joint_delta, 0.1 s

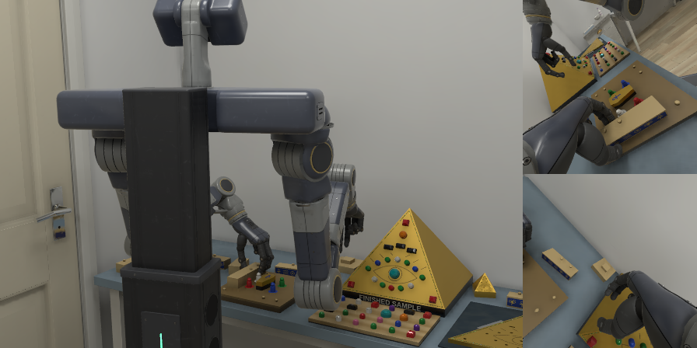R joints 30 11 -24 120 7 -93 -2, 442 -227 931, 0 0 -100, 100 0 0, 40, tips 15 19 125, 23 74 125, 7 74 125, -10 40 66, -21 39 60. L joints 6 31 -25 76 51 -98 -76, 445 25 846, -1 -1 -100, 23 97 -1, 42, tips 15 -18 125, 24 -75 126, 7 -75 125, -10 -41 65, -21 -39 60. Torso joints 608. Base. Camera -1164 -520 1423, 94 30 -18, 30 -95 -2

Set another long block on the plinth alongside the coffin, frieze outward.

R500500500500500500500499t500500500i500500500m500500500l499500499 L499508503513504485514501t500501500i500500500m500499500r500500501l501500500
